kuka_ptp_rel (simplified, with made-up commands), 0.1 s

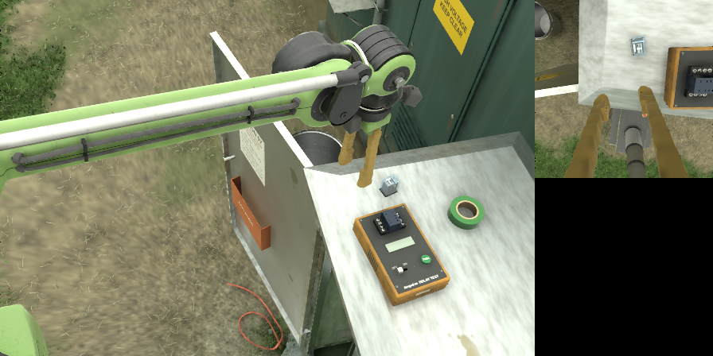R joints -14 27 101 0 89 -5, 807 194 77, 0 1 -100, 33 -95 -1, 42. Torso joints 313. Camera 536 -340 847, 12 57 -81, 98 -20 0

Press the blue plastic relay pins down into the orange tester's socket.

; hold
